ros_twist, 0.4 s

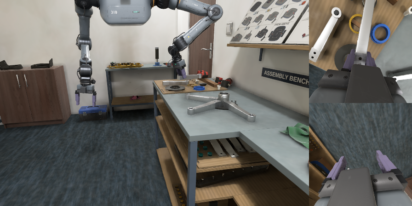R 171 -295 -10, 4 -11 -99, -21 -97 10, 94. L 25 382 105, -12 33 -94, 93 36 1, 34. Base. Camera 1425 -28 363, -94 13 -30, 15 99 -3

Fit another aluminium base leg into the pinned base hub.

right_twist: {linear: {x: 0.000, y: 0.000, z: 0.000}, angular: {x: 0.00, y: 0.00, z: 0.00}}
right_gripper: {position: 0.094}
left_twist: {linear: {x: 0.259, y: 0.117, z: 0.006}, angular: {x: -0.03, y: -0.01, z: 0.47}}
left_gripper: {position: 0.000}
cmd_vel: {linear: {x: 0.000, y: 0.000}, angular: {z: 0.000}}
